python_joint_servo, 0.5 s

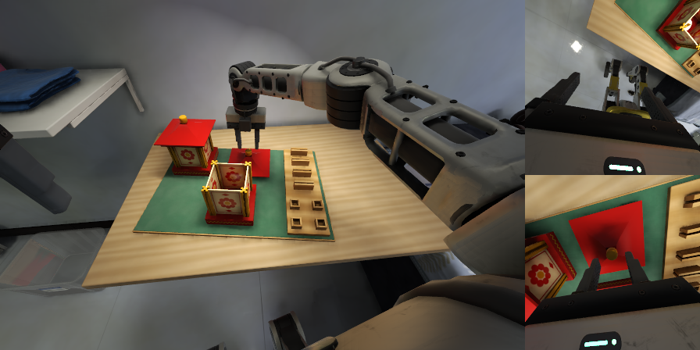R joints 90 11 -106 39 -77 80 -131, 609 -150 859, 0 0 -100, -38 -93 0, 45. L joints 133 54 -96 126 -53 98 -107, 287 186 1089, 0 0 -100, 0 -100 0, 110. Torso joints 361. Base. Head -19 46. Camera 116 -27 1236, 66 -23 -72, -33 -94 0
right.servo_j([1.578, 0.195, -1.848, 0.681, -1.347, 1.404, -2.288])
right.gripper.move(0.045)
left.servo_j([2.328, 0.948, -1.683, 2.199, -0.916, 1.717, -1.864])
left.gripper.move(0.110)
torso.move(0.361)
base.move(0.000, 0.000, 0.000)
head.move(-0.338, 0.799)

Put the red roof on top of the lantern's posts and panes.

right.servo_j([1.553, 0.178, -1.850, 0.647, -1.353, 1.387, -2.304])
right.gripper.move(0.040)
left.servo_j([2.327, 0.948, -1.684, 2.198, -0.917, 1.717, -1.865])
